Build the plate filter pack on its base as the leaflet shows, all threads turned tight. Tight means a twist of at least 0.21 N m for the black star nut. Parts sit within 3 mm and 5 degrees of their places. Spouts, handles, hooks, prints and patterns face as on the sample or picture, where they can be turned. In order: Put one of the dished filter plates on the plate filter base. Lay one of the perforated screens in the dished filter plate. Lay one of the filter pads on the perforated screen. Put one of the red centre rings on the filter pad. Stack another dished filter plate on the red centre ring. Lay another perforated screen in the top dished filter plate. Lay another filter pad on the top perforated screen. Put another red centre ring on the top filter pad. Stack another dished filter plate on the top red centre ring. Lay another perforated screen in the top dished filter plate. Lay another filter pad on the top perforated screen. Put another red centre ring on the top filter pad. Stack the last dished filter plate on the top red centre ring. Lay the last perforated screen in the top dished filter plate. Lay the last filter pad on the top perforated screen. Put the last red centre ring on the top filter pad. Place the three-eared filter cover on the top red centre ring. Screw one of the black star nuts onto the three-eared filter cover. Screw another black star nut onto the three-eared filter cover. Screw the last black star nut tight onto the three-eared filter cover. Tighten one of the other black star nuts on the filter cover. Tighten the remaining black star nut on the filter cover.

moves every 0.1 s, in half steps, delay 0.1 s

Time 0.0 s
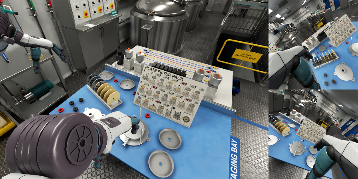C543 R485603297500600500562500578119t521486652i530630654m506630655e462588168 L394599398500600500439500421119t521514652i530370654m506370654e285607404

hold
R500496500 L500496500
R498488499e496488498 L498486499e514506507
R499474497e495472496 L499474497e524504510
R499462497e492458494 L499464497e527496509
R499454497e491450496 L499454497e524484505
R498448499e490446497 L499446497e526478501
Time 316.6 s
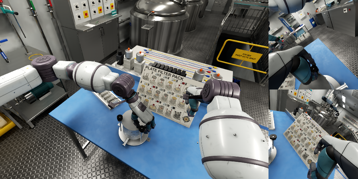C543 R569632357500600500515500599020t524530633i525586635m509554592e539599224 L512657344501600500414501551019t523462652i530417656m506427652e384607400

L497498496501542503500t497480493i499524492e522518486
L497498496499542502500
L496498498500528500500
L495498497
L498498499500496500500
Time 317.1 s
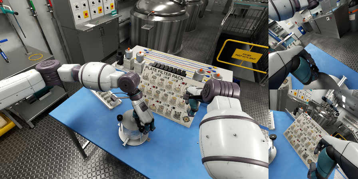C543 R569632357500600500515500599020t524530633i525586635m509554592e539599224 L512657344502600499431501572019t523462652i530417656m506428652e389612398

hold
R498500499
hold
hold
Rt500500501i500502501m500500501 Lt497478493i499525492
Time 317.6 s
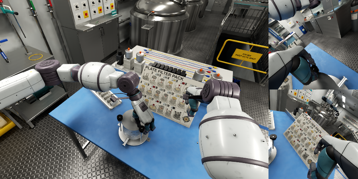C543 R569632357500600500515500599020t524530633i525586635m509554592e539599224 L512657344502600499428502570019t522462652i530417656m506428652e388612398

Rt500490509i499515505m499503510
Rt500467517i500537507m498524535
Rt498444508i503560498m497571545
Rt495442491i506555490m498594527
Rt494460483i505534489m499579503
Rt498480485i503514493
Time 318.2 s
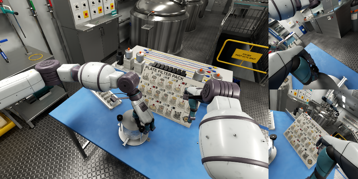C543 R569632357500600500515500599119t522476646i527646637m506617641e539599224 L512657344501600499428502570019t522462653i529417656m506428652e388612398

Rt501493493m500515494
Rt502497496i500502499
hold
hold
Rt501503502i500497503m500498503 L498496499t498487496i501516496m500501500
Rt501507505i500494506m500494506 L498494499t500498500i500503500m500501500
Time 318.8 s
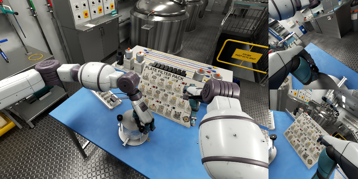C543 R569632357500600500515500599119t521456630i530660630m505660632e539599224 L512657344501600499428502570019t522462653i529417656m506428652e388612398

Rt500509510i500491509m500491509 L498486499t500501500i500499500m500499500
Rt500511510i500489510m500489510 L498476499
Rt500511509i500488509m500489509 L493452501500498500500t500501499i500500499m500499499
Rt500510505i500488508m500489508 L484434506500494500500t500501500m500499500e488458510
Rt500506503i500489507m500489507 L456432523500488500500t500504500i499496500m500496500e456452527
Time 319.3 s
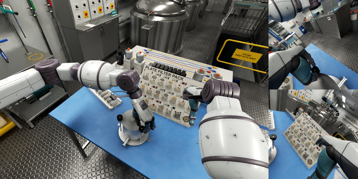C543 R569632357500600500515500599119t521468642i530647642m505648644e539599224 L512652344501600499428501570022t522464653i529415656m506426652e388610398

Rt500504502i500489507m500489507 L424448541501482503500t500508500i500494499m500489501e422460542
Rt500502502i500489507m500489506 L401474554499478502500t499511500i501493499m500485501e393478551
Rt500503502i500490505m500489504 L394500558499478502500e386492547
Rt500505503i500489503m500488502 L403526553499478502500t500504501i501498500m500493501e390506538
Rt500508504i500489501m500489500 L419544543501480503500e406516528
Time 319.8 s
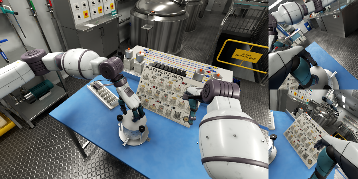C543 R568632357500600500515500599119t521477647i530630653m506630654e539599224 L493642353501600500419501558044t521474653i530409655m506411654e368602408

Rt500510505i500491500m500489500 L452550526499488502500e439520515
Rt500510504i500492500m500490500 L479552512499494502500e472524507
Rt500511503i500491500m500489500 L496546503
Rt500510501i500490500m500489500 L500542500
Rt500508500i500489500m500489500 L500522500
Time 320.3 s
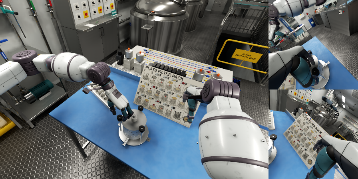C543 R568632357500600500515500599103t521490653i530614654m506613654e539599224 L482653359500600500413500550046t522475653i530408655m506409654e354607412

Rt500508500i500490500m500489500
Rt500509500i500489500m500489500 L500500500
Rt500510500i500489500m500489500
Rt500511500i500495500m500495500
Rt500511500i500495500m500496500
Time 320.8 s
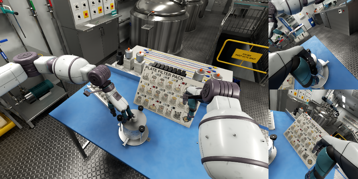C543 R568632357500600500515500599071t521505653i529597654m506595654e539599224 L482656359500600500413500550046t522475653i530408655m506409654e354609412

Rt500512500i500496500
Rt500512500
Rt500501500i500499500m500499500
Rt500503500i500496500m500498500
Ri501500500m500501500 Lt500496500i500503500m500502500
